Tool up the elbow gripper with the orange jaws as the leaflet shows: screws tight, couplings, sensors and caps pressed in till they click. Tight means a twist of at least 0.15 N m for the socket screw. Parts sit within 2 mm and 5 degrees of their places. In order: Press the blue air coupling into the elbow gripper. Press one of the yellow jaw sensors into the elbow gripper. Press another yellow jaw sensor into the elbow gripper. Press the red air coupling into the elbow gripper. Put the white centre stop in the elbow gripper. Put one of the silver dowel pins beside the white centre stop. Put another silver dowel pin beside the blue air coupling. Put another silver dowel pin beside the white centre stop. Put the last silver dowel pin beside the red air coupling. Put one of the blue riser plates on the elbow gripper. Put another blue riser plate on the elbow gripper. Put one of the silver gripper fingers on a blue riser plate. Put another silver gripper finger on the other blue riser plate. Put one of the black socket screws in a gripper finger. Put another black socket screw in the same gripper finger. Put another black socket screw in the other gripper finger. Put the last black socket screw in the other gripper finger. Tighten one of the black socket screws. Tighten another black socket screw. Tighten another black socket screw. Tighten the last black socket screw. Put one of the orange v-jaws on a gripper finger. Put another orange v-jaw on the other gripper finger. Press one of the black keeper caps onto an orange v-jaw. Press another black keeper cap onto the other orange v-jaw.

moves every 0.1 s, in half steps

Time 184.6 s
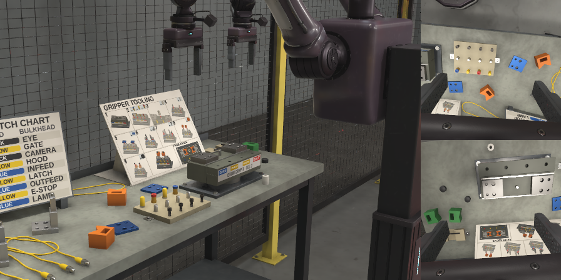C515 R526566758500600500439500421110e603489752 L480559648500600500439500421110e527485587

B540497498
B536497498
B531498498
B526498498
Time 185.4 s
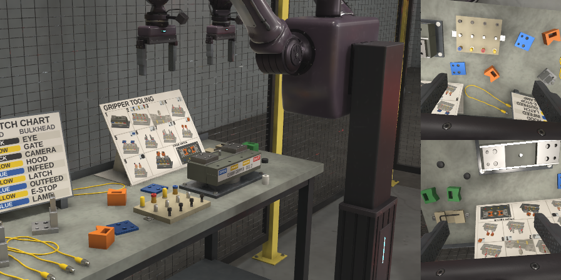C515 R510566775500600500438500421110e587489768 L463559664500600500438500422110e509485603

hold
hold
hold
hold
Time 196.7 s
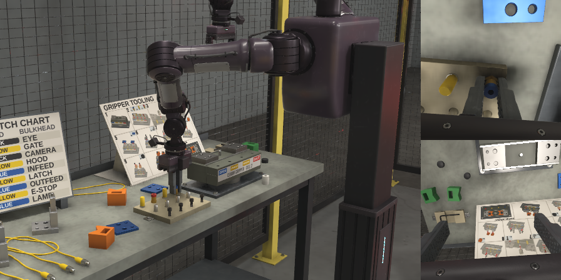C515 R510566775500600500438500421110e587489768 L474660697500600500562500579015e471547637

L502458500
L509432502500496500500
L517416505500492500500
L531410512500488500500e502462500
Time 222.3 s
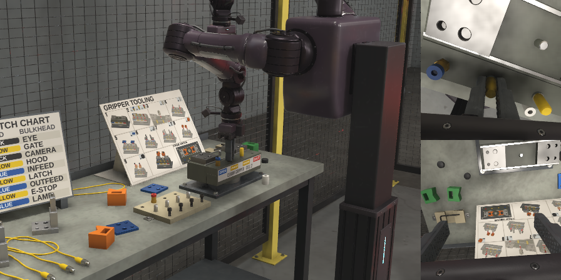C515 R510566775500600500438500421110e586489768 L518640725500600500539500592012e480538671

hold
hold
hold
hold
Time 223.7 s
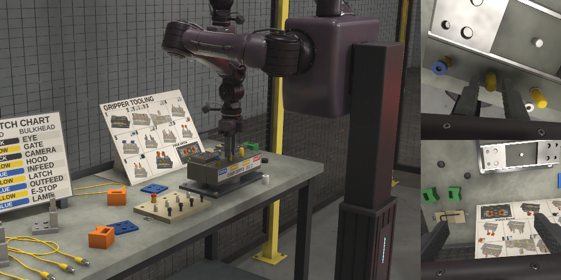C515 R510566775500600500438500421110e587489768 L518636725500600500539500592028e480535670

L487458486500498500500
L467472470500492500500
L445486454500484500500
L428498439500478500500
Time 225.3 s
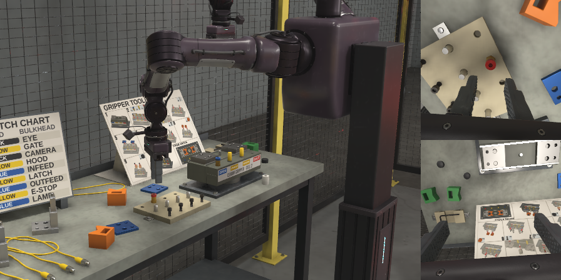C515 R510566775500600500438500421110e587489768 L459646678501600500464500593034e474539616

L492528491
L500512498
hold
hold
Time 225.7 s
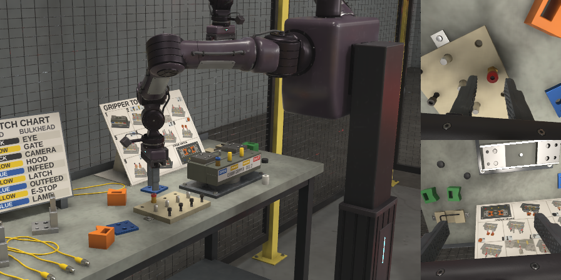C515 R510566775500600500438500421110e587489768 L458650677500600500463500593034e474541616

hold
hold
L504498501
L505498503
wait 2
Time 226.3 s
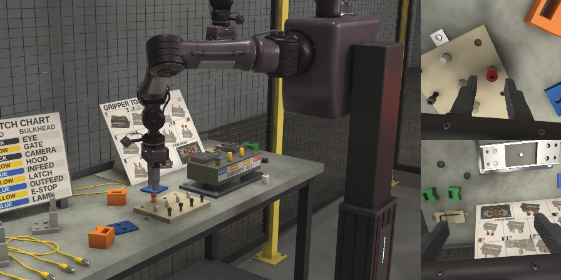C515 R510566775500600500438500421110e587489768 L458650677500600500463500593034e474541616

L502500500
L502512502
L502526502
L502536502
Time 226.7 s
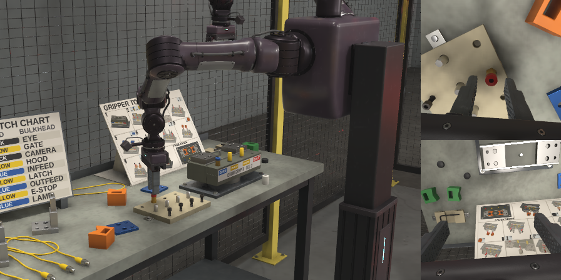C515 R510566775500600500438500421110e587489768 L458653678500600500463500593034e473542617

L504540501
L504532501
L502520502500498500500e499522513
L502510500
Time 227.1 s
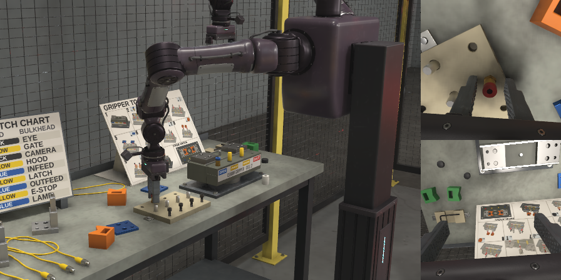C515 R510566775500600500438500421110e587489768 L458660678500600500462500593034e473546620

L504502497500500500500
hold
L502498500500500500466
hold
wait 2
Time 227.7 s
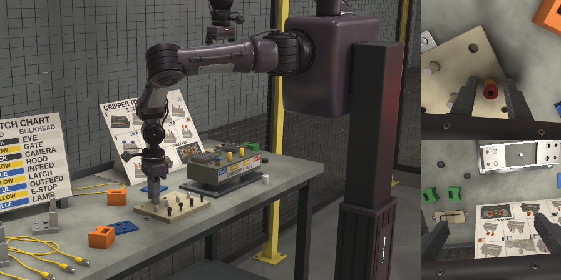C515 R510566775500600500438500421110e587488768 L458661678500600500462500593034e473547620

hold
hold
hold
hold
L504480499
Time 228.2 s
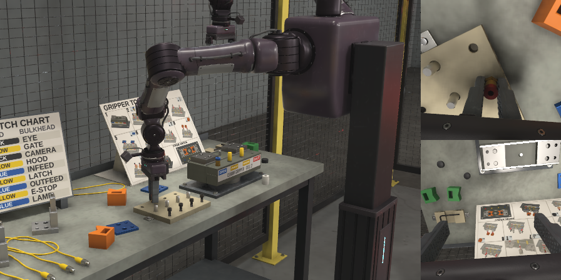C515 R510566775500600500438500421110e587488768 L458661678500600500462500593015e473547620

L504458501500502500500
L512438510500508500500
L525426521500514500500
L543424538498520500500
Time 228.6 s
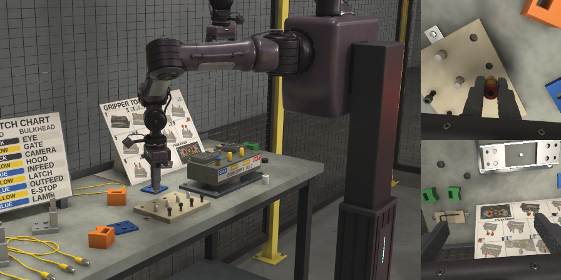C515 R510566775500600500438500421110e587488768 L460651679500600500466500594015e474542617

L560430551498526500500e492470532
L570440561500530500500e491472547
L573452566500532500500e491476563
L576462568500534500500e492484571
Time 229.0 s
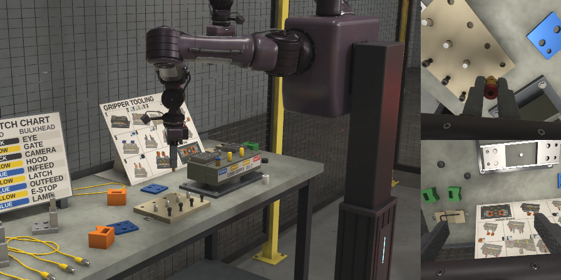C515 R510566775500600500438500421110e586488769 L475635693500600500489500599015e472536626

L577470568500538500500e496486577
L577474568500538500500
L576474570500538500500
L577480568500540498500e516470595
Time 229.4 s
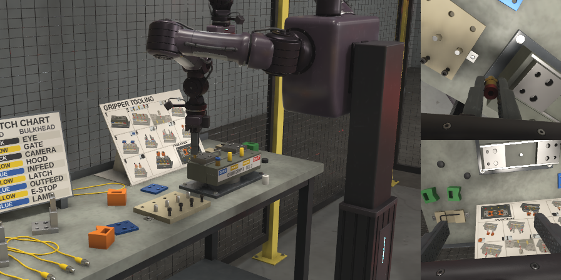C515 R510566775500600500438500421110e586488768 L491629708499600500518501598015e472533643

L577482568500540500500e522466596
L577482568500538500500e525482589
L580486569502538500500e531492588
L578490570502538500500
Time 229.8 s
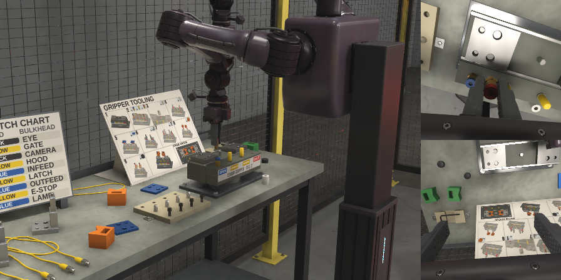C515 R510566775500600500438500421110e587489768 L508626723499600500547501588015e478528663

L578490570500536500500
L580496571500534500500
L580502571502532500500
L575510566502528500500
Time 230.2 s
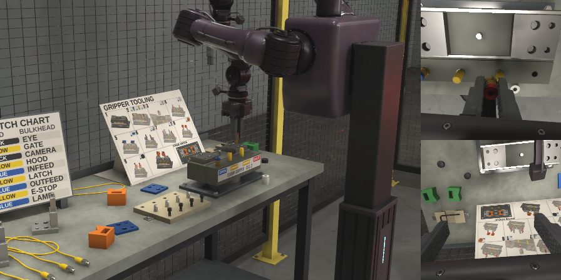C515 R510566775500600500438500421110e586489768 L526626740499600500569501573015e489528683

L568518559500524500500
L554528544500518500500
L537536531502514500500
L520534516e523514520
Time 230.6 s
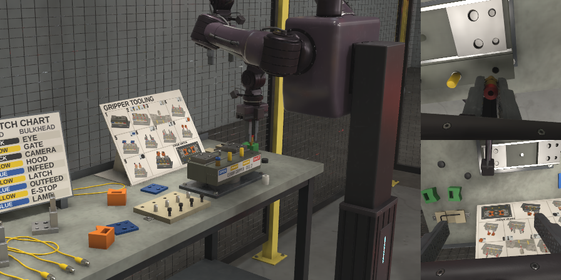C515 R510566776500600500438500421110e586489768 L538632751500600499579501561015e501533695

L507526505502502500500e513514512
L502514498e503510504
hold
hold
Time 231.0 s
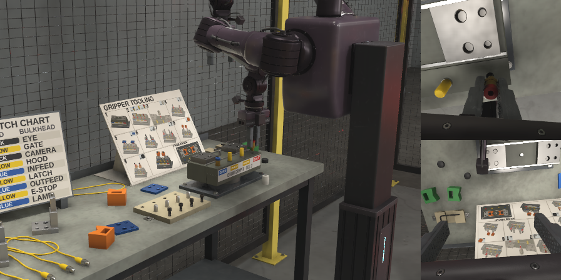C515 R510566775500600500438500421110e586489768 L539636752500600500580500561015e502534696

hold
hold
hold
L499500496
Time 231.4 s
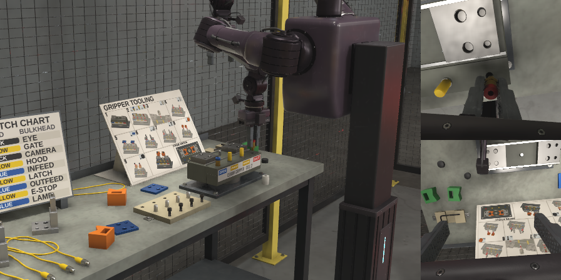C515 R510566776500600500438500421110e587489768 L539636752500600500579500561015e502534696

L497500495
hold
hold
L501498496
hold
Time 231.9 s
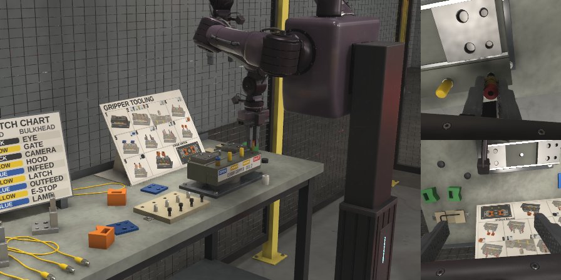C515 R510566775500600500438500421110e587489768 L539636751500600500579500561015e502534696

L501500496
L500504498
L500508498
L501508496
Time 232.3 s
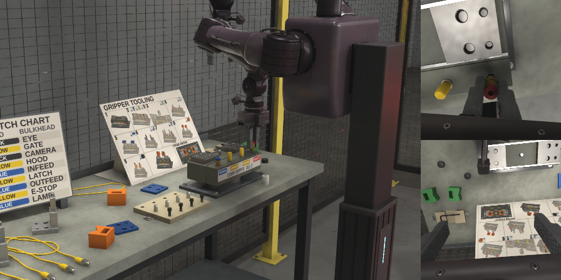C515 R510566775500600500438500421110e587489768 L539637751500600500579500561015e502535696

L501508496
L500508498
L500508498
L502508498
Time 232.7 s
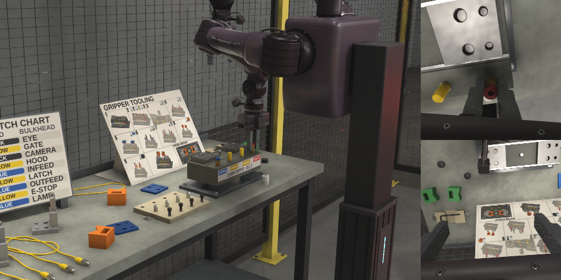C515 R510566775500600500438500421110e587489768 L539639751500600500579500561015e502536696

L502510498
L502514498
L502514498
L502516498
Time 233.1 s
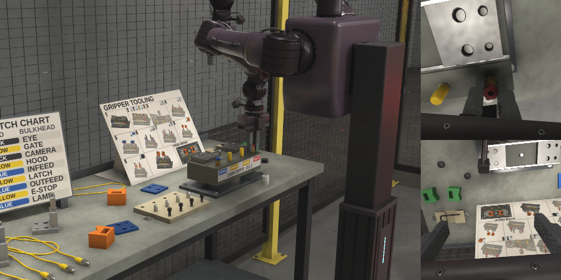C515 R510566775500600500438500421110e586489768 L539640751500600500579500561015e503537696

L500520498
L500522498
L502518498
L501516496
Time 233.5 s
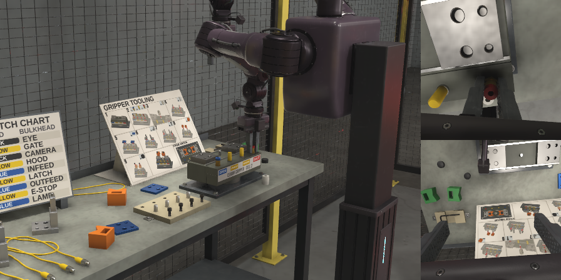C515 R510566775500600500438500421110e586489768 L539641751500600500579500561015e503538697

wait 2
L501508496
L501500496500502500515
hold
L501498496500500500500
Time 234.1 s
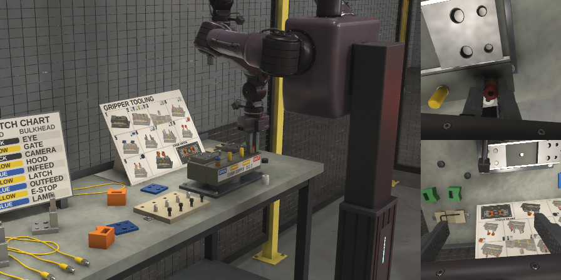C515 R510566776500600500438500421110e586489768 L539641751500600500580500560015e502538696

hold
hold
hold
L500496498
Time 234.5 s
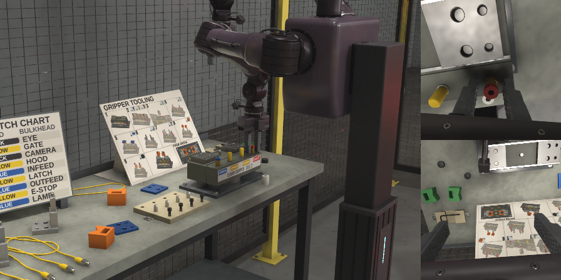C515 R510566775500600500438500421110e587489768 L539641751500600500580500560030e502537696

L500482498
L499464496
L496456491500498500500
L488456480500496500497
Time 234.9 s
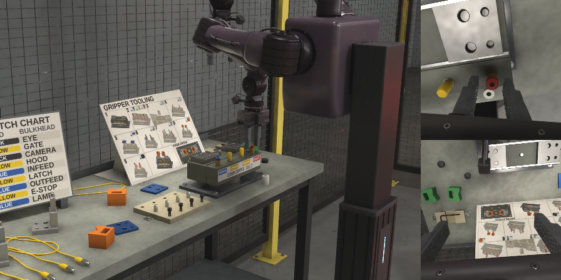C515 R510566776500600500438500421110e587489768 L538635751500600500579500561030e501534695

L471466461500492500500
L453478442500486500500
L442488426500478500500
R501502494500498500460 L433492416500472500500e439490425
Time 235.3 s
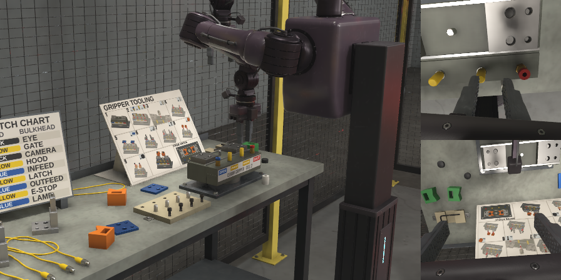C515 R510566775500600500438500421110e586489768 L529629739500600500572500569027e490530684

R508512488500494500460 L431496414500470500500e442492416
R519526482500486500460 L433498416500468500500e447498411
R528542476500472500500 L435502415498466500500e454500409
R535554470500458500500 L435504415498464500500e462502408
